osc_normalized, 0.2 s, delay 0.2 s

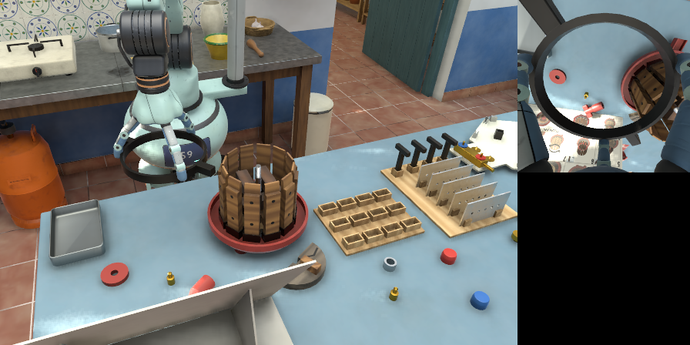R 393 -106 209, 1 0 -100, 33 94 0, 142, tips 0 -93 139, 82 47 138, -81 47 139. Base. Camera 1129 -180 687, -75 29 -59, 36 93 1

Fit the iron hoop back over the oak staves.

[0.104, 0.357, 0.028, 0.003, -0.002, 0.424, -1.00, 0.000, 0.000, 0.000, 0.000, 0.000, 0.000, -0.010, 0.004, -0.004, 0.000, 0.000, 0.000]
